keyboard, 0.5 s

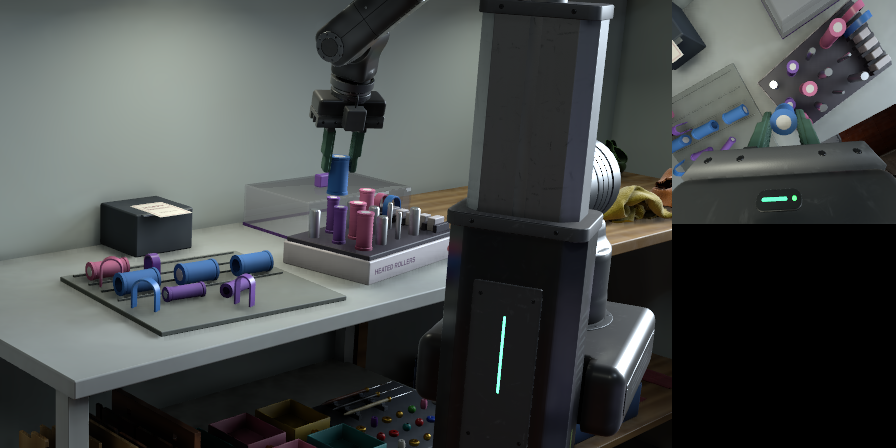R 24 329 1788, -9 97 24, 95 1 31, 34. Base. Camera 514, 1 23 97, 100 -6 0

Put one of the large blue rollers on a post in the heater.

> d61 f2 w83 e9 x10
